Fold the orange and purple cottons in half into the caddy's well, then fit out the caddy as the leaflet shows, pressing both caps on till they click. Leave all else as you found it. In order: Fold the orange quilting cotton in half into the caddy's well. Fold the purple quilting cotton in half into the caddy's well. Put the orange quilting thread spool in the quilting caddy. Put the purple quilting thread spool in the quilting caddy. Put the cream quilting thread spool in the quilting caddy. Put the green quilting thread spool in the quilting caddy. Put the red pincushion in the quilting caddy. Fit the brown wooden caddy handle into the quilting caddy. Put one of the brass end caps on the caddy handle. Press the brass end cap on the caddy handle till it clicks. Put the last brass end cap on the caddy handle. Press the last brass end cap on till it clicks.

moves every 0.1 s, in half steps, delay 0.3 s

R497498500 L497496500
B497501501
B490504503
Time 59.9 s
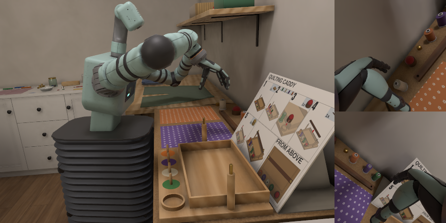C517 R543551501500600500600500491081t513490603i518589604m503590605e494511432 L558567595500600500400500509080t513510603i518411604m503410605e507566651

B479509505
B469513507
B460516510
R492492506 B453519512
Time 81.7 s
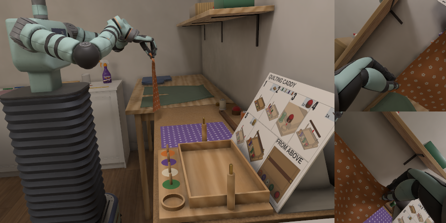C517 R483521563529596504594471515000t512534606i518544606m504542605e429513489 L480521613529596502405529493000t513467605i517457606m504456607e422510678

hold
hold
hold
hold
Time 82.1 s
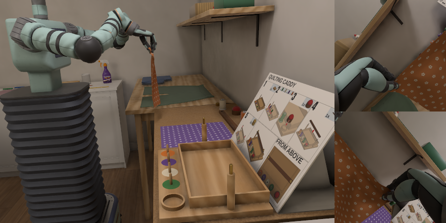C517 R483517562525597504595475516000t512534606i518543606m504541605e431508490 L480517613526597502404526493000t513467605i517457606m504456607e424506677

hold
L496498498
hold
L497498500
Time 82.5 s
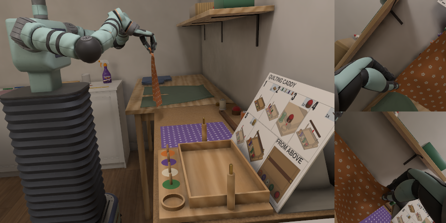C517 R483517562525597504595475516000t512534606i518543606m504541605e431508490 L480517613526597502404526493000t513467605i517457606m504456607e423506677

hold
hold
hold
hold
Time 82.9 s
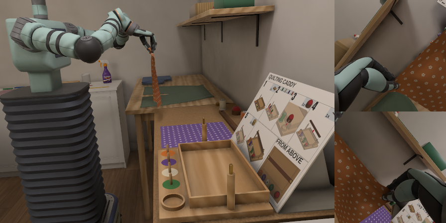C517 R483517562525597504595475516000t512534606i518543606m504541605e431508490 L480517613526597502404526493000t513467605i517457606m504456607e424506677

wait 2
B500497500
B501491500
B502485500
B504478500
R500498490 B505471500
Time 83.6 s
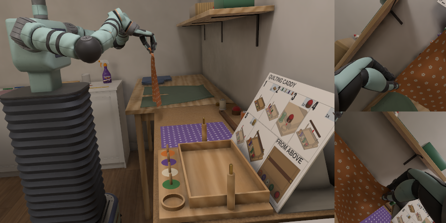C517 R483517562525597503595475516000t512534606i518543606m504541605e432508488 L480517613526597502404526493000t513467605i517457606m504456607e424506676

B505465500
B505459500
B506454500
B508449500
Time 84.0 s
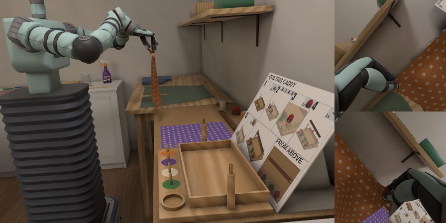C517 R485517551525597504595475516000t512534606i518543606m504541605e434508476 L482517602526597502404526493000t513467605i517457606m504456607e426506663

B508445500
B509441500
B509438500
B509434500
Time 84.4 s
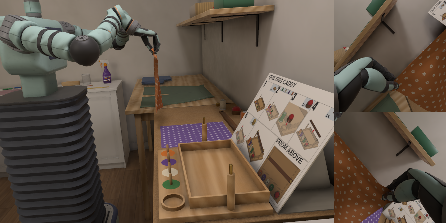C517 R488517534525597504595474516000t512534606i518543606m504541605e437508460 L485517584526597502404526493000t513467605i517457606m504456607e429506648

B510432500
B510430500
B510429500
B510429500
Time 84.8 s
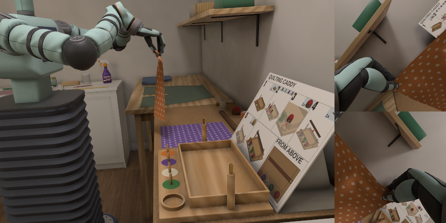C517 R493517506525597504595475516000t512534606i518543606m504541605e442508433 L491517557526597502404526493000t513467605i517457606m504456607e434506621

B511429500
B510431500
B510432500
B510434500
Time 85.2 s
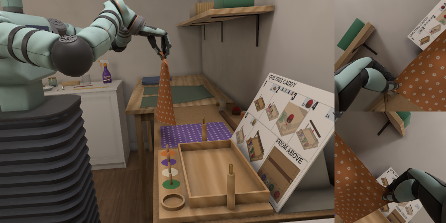C517 R500517471525597504595475516000t512534606i518543606m504541605e449508394 L497517521526597502404526493000t513467605i517457606m504456607e441506582

B509437500
B508441500
B508445500
B508449500
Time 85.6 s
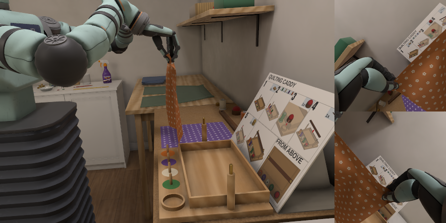C517 R505517445525597504595475516000t512534606i518543606m504541605e453508372 L502517495526597502404526493000t513467605i517457606m504456607e445506560

B507454500
B506459500
B505465500
B504471500
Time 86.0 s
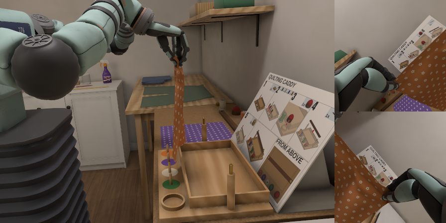C517 R509517420525597504595474516000t512534606i518543606m504541605e458508348 L506517470526597502404526493000t513467605i517457606m504456607e450506535

B503477500
B502484500
B501491500
hold
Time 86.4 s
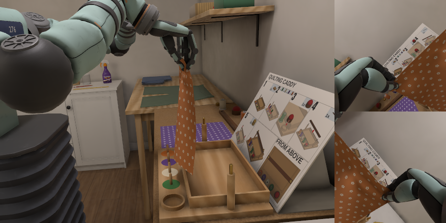C517 R512517402525597504595475516000t512534606i518543606m504541605e461508330 L510517453526597502404526493000t513467605i517457606m504456607e453506517

hold
hold
hold
hold
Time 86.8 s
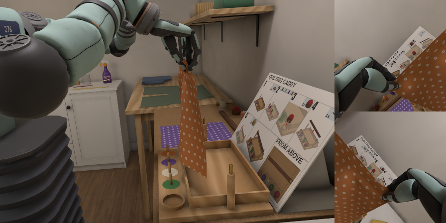C517 R513517399525597504595475516000t512534606i518543606m504541605e462508327 L510517450526597502404526493000t513467605i517457606m504456607e453506515

hold
hold
hold
hold
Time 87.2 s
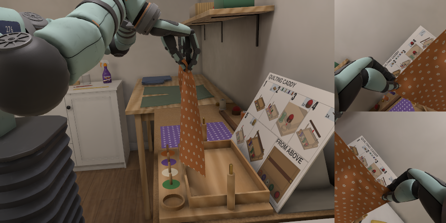C517 R513517400525597504595475516000t512534606i518543606m504541605e461508327 L510517450526597502404526493000t513467605i517457606m504456607e453506515

hold
hold
hold
R495504506498500514500 L506496505499500516500
